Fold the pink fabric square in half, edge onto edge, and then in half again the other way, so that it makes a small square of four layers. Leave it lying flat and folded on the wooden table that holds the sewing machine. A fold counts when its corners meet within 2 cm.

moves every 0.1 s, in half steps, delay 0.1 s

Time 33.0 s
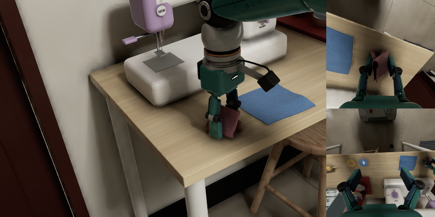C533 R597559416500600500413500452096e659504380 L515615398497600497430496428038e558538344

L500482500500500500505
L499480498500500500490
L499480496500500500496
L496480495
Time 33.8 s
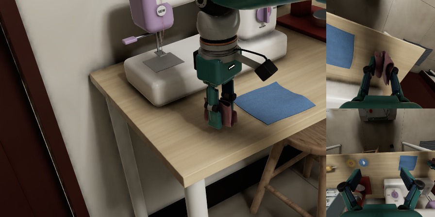C533 R597559416500600500413500452096e659504380 L514609397498600497430496428024e558535342

hold
hold
L500496500
hold
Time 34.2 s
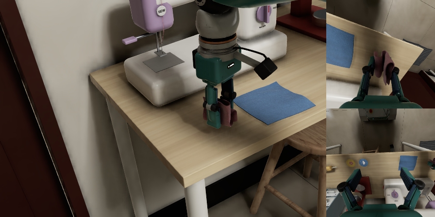C533 R597559416500600500413500452096e659504380 L513608396498600497430496428027e558535342

hold
L499502498510500493500
L498510497518500484500
L498514494521498478500
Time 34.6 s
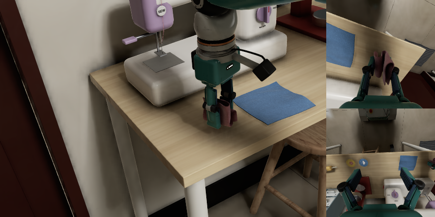C533 R597559416500600500413500452096e659504380 L513609396501600502430502428027e557535341

L498514494522500476500
L496512495522500479500
L496508495520500480509
L499504498517500486500
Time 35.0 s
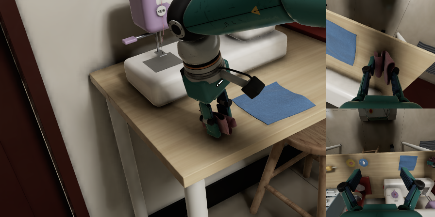C533 R597559416500600500413500452096e659504380 L512612395517597517433524430027e552537336

L500500500512500489523
L505496504507500493500
L510496507503500498526
L513494511
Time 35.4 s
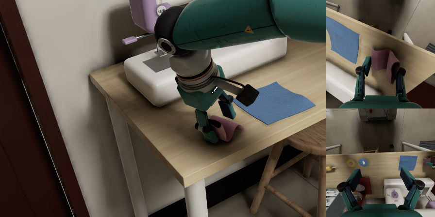C533 R597559416500600500413500452096e659504380 L513613396524594525435534432053e550540334

L514494512500500500516
L513496511
L511498509
L507498507
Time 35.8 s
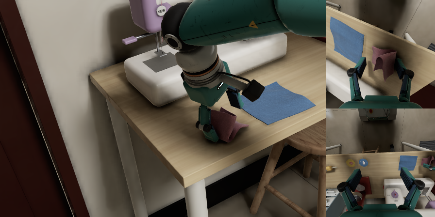C533 R597559416500600500413500452096e659504380 L515612398524594525435535432074e551539335

L506498505
hold
hold
hold
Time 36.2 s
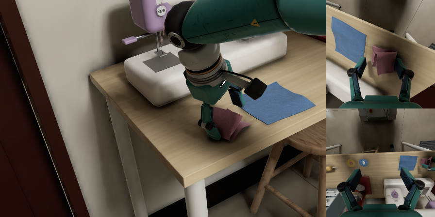C533 R597559416500600500413500452096e659504380 L516612400524594525435534433074e551539336

hold
hold
hold
hold
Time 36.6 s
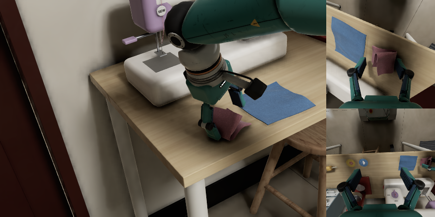C533 R597559416500600500413500452096e659504380 L516612400524594525435535433074e551539336

hold
hold
hold
hold
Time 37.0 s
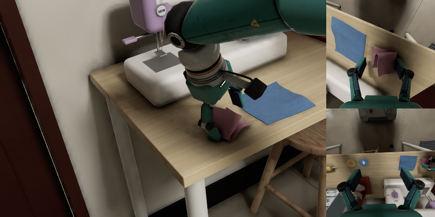C533 R597559416500600500413500452096e659504380 L516612400524594525435535433074e551539336

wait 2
L499484496498500501503
L499468496496500505494
L502452499489504513500
L508444501481508521471
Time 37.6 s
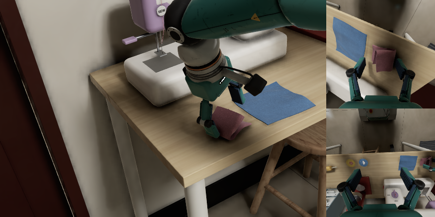C533 R597559416500600500413500452096e659504380 L516611399523594524435533432076e552537335

L520448510471510531500
L530458518465512537463
L535478524463514541500
L539500526464514543466
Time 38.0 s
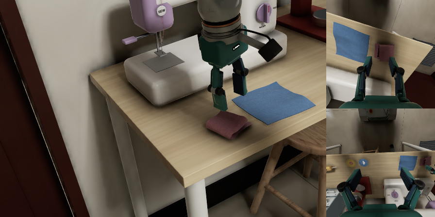C533 R597559416500600500413500452096e659504380 L519600401507600507427510433045e560530342

L535520524468512541500
L527532517474510536485
L516540508480506527500
L507540500486502518500
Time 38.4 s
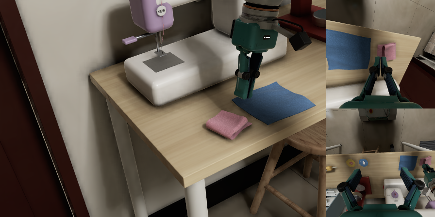C533 R597559416500600500413500452096e659504380 L526602406477596483424471442002e571533353

L499534496494500509500
L495526494
L495512494
hold
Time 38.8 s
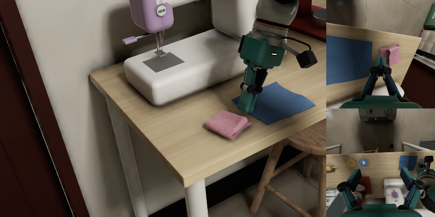C533 R597559416500600500413500452096e659504380 L527611406466591475427458447000e573538356

hold
L501484492502500499518
L499472486502500496540
L490466483507500490500
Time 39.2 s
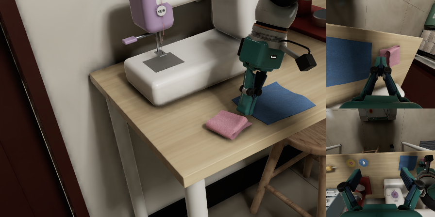C533 R597559416500600500413500452096e659504380 L527611406466591475427458447000e573537355

L480472480513500483540
L471484477515500477540
L467496475516500474534
L469510478517500476500
